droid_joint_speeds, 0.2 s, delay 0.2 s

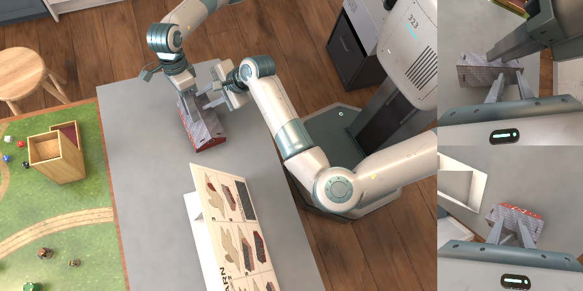R joints 69 35 -54 83 -92 95 37, 686 -190 951, -3 40 -92, 8 -91 -40, 34. L joints 78 1 -82 93 -128 76 102, 632 -220 949, 43 -37 -83, 7 -90 43, 34. Torso joints 688. Base. Camera 819 293 1937, -15 -34 -93, -90 43 -1

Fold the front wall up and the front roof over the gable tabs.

[0.21, 0.03, 0.06, -0.05, 0.14, 0.20, 0.04, 0.42, 0.18, 0.07, 0.18, 0.29, 0.22, 0.28, 0.13, 0.42, 0.000, 0.000, 0.000, 0.00]
